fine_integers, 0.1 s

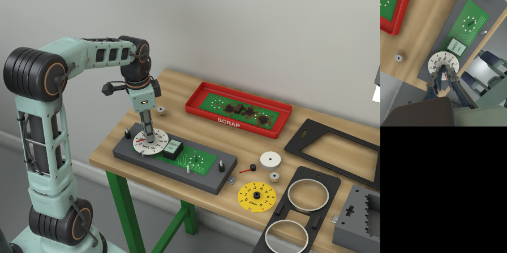R 406 71 53, 0 -1 -100, -60 -80 1, 15. Base. Camera -358 -755 1163, 53 47 -70, 59 -80 -9
40563,7148,5332,29728,-9951,-19,1462,0,0,0

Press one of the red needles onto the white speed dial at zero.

40635,7216,5632,29720,-9958,-37,2983,-7,-6,-1
